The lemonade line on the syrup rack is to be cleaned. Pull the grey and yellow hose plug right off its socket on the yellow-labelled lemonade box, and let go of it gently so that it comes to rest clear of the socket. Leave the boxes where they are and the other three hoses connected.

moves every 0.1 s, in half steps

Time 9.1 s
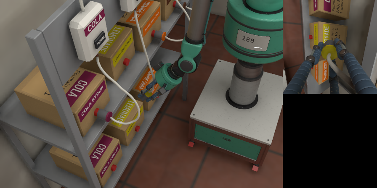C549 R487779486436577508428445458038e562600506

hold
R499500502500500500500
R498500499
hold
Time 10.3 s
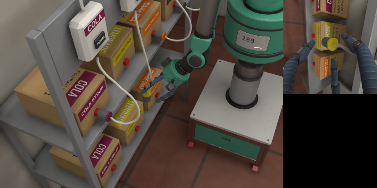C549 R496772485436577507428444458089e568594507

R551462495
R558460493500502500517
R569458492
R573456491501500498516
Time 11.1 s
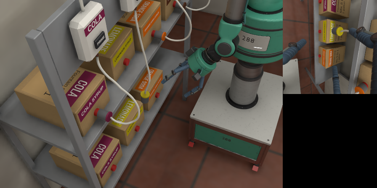C549 R520756482437577507428445458128e588578509

R509494498
hold
R500500500
hold
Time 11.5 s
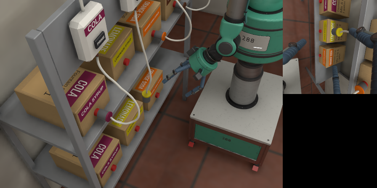C549 R521756482437577508428445458128e589577509

hold
hold
hold
hold
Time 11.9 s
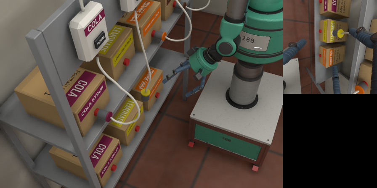C549 R521756482437577508428445458128e589577509

hold
hold
hold
hold
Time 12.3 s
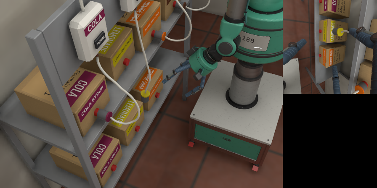C549 R521756482437577508428445458128e589577509

hold
hold
hold
hold
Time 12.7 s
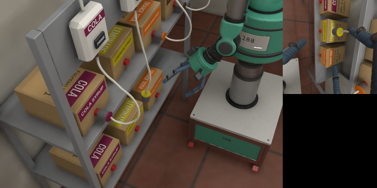C549 R521756482437577508428445458128e589577509

hold
hold
hold
hold
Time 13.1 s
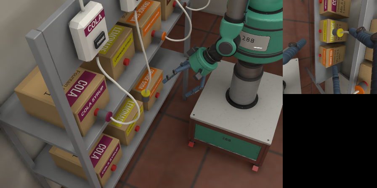C549 R521756482437577508428445458128e589577509

hold
hold
hold
hold
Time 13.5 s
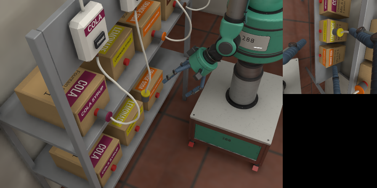C549 R521756482437577508428445458128e589577509

hold
hold
hold
hold
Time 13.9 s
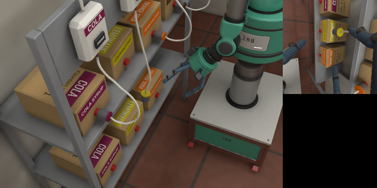C549 R521756482437577508428445458128e589577509

hold
hold
hold
hold
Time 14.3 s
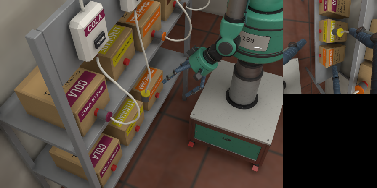C549 R521756482437577508428445458128e589577509

done
